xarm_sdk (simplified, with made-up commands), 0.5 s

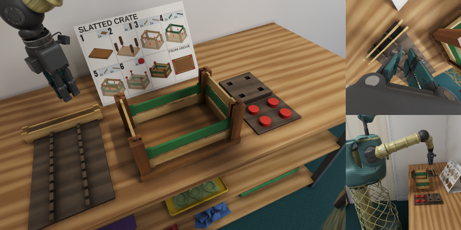R 819 135 984, 0 0 -100, -96 -29 0, 16. Base. Camera 213 162 1361, 60 -37 -71, -60 -79 -9
arm.set_servo_cartesian([818.8, 135.2, 983.9, 180.0, -0.1, -72.9])
arm.set_gripper_position(123)
base.move(0.0, 0.0, 0.0)

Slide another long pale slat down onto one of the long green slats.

arm.set_servo_cartesian([851.8, 153.7, 915.5, 180.3, -0.3, -95.0])
base.move(0.1, 0.0, 0.0)
